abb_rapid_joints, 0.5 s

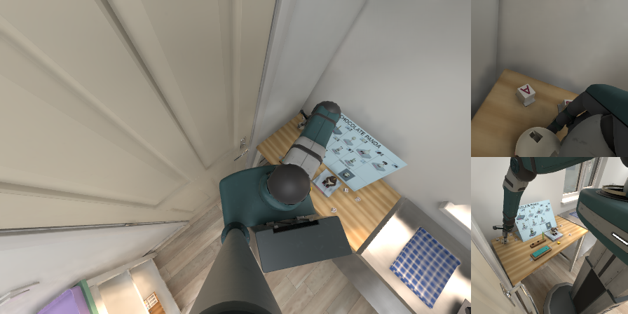R joints 45 93 57 0 36, 538 -436 27, 23 27 -93, 27 -94 -21, 31, tips 15 13 125, 15 76 126, 6 44 73. Torso joints 961. Base. Camera -5 163 1027, 36 -6 -93, -17 -98 0
MoveAbsJ [45.2,93.1,56.9,0.4,36.3], vmax, fine, tool0;
g_MoveTo 31.5;
Set_thumb [15.1,13.2,124.6];
Set_index [15.1,75.7,125.5];
Set_middle [6.4,43.7,73.4];
Set_torso [961.3];
Set_base [0.0,0.0,0.0];

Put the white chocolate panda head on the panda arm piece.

MoveAbsJ [44.1,95.1,48.8,10.7,10.9], vmax, fine, tool0;
g_MoveTo 15.7;
Set_thumb [15.1,19.6,123.7];
Set_index [15.1,70.0,124.4];
Set_middle [6.4,43.7,68.2];
Set_base [0.1,0.0,0.0];
